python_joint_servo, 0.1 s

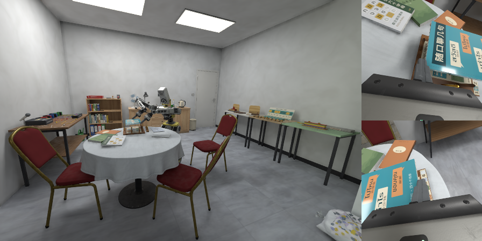R joints 126 35 -127 111 -114 88 118, 520 -264 141, 55 -54 -64, -71 -70 -2, 0. L joints 100 20 -99 67 -82 40 6, 661 8 139, 55 -51 -66, -67 -75 3, 0. Torso joints 229. Base. Camera 1986 1166 537, -89 -41 -20, -43 90 3
right.servo_j([2.203, 0.615, -2.211, 1.934, -1.986, 1.534, 2.061])
right.gripper.move(0.000)
left.servo_j([1.752, 0.358, -1.736, 1.173, -1.432, 0.695, 0.109])
left.gripper.move(0.000)
torso.move(0.229)
base.move(0.000, 0.000, 0.000)

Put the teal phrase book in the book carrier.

right.servo_j([2.183, 0.601, -2.211, 1.962, -2.044, 1.513, 2.119])
left.servo_j([1.730, 0.364, -1.738, 1.222, -1.452, 0.629, 0.127])
